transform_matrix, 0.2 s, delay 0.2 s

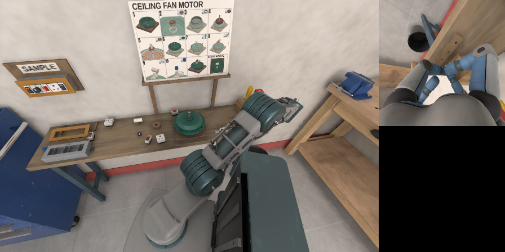R -323 -587 48, 8 -40 -91, 17 -90 41, 0, tips 0 8 145, 20 0 124, 0 27 158, -21 0 124. Base. Head -78 48. Camera -44 85 706, 14 -66 -74, -98 -21 0
matrix: 0.982 0.172 0.076 -0.323 0.188 -0.898 -0.398 -0.587 0.000 0.406 -0.914 0.048; gripper: 0.000; thumb: 0.000 0.008 0.145; index: 0.020 0.000 0.124; middle: 0.000 0.027 0.158; ring: -0.021 0.000 0.124
base: 0.000 0.000 0.000
head: -1.360 0.831

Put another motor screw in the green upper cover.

matrix: 0.991 0.121 0.066 -0.303 0.137 -0.904 -0.405 -0.583 0.011 0.410 -0.912 0.120; thumb: 0.000 0.010 0.143; index: 0.021 0.000 0.124; middle: 0.000 0.021 0.156
head: -1.358 0.831
